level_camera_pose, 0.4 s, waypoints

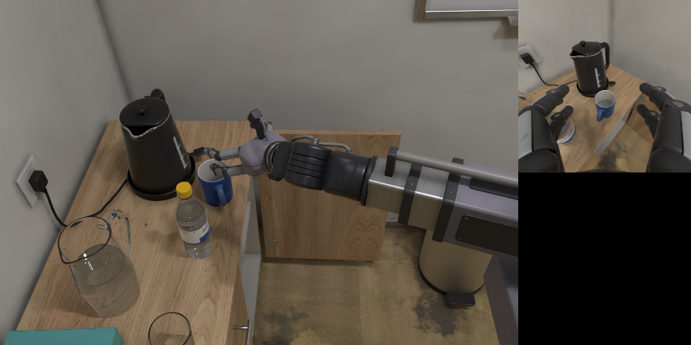R -99 709 762, -56 44 70, 78 0 62, 102, tips 18 -59 147, 18 59 147, -18 59 147, -18 -59 147. Camera 1693, -5 72 69, 100 7 0
R475677441444544570578500562102t500500500i500500500m500500500r500500500

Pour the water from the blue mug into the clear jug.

R475689441444544570578500562102r500499500
